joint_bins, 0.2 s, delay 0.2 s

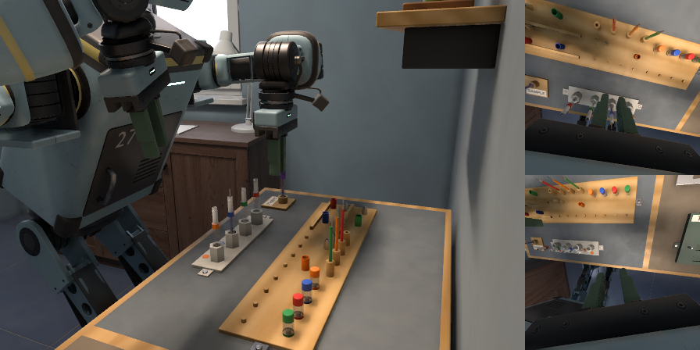R joints 120 73 -63 129 -64 99 -132, 357 -278 282, 0 25 -97, 24 -94 -24, 26. L joints 123 12 -88 99 95 -92 87, 444 -15 182, -1 0 -100, 0 -100 0, 16. Torso joints 384. Base. Camera 742 -757 414, -39 87 -30, 92 40 -2

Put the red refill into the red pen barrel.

128 128 128 128 128 128 128 60 124 123 127 92 122 128 97 37 128 128 128 128
